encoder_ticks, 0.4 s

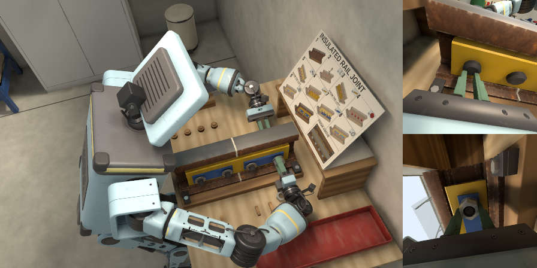R joints 102 33 -110 66 19 61 -39, 576 -73 102, -1 100 0, 6 0 -100, 35. L joints 91 38 -76 78 -46 52 -76, 580 78 98, 1 -90 -43, -100 -2 1, 16. Torso joints 408. Base. Camera 252 -766 1316, 4 61 -79, 97 -22 -12
3212,2425,793,2803,2265,2737,1606,35,3089,2477,1183,2930,1521,2641,1179,16,408,0,0,2048

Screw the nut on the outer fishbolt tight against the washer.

3180,2435,851,2806,2216,2727,1429,49,3089,2471,1182,2932,1521,2636,1181,16,408,0,0,2048
